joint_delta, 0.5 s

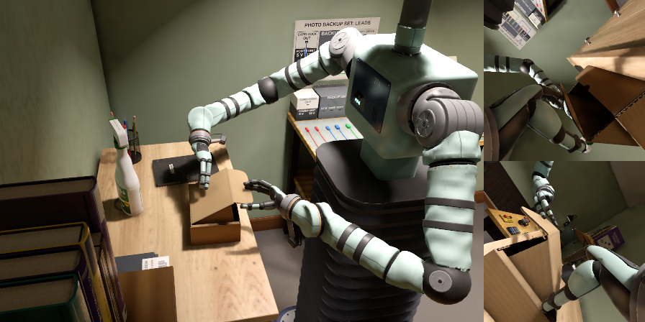R joints 42 35 -43 77 -86 61 84, 491 -55 95, 17 45 -88, -6 89 44, 76, tips 12 -4 105, 18 84 106, 4 85 105. L joints 8 42 -45 120 28 -5 -78, 386 59 122, 95 -29 -8, 29 96 -2, 73, tips 10 4 104, 19 -85 104, 3 -79 105. Torso joints 424. Base. Camera 549 881 773, -15 -83 -54, -98 17 1

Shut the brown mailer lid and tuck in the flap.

R527505462501468514485504t505493498i500501500m500500500 L503487497460514487525495t503498501i500506501m500501500
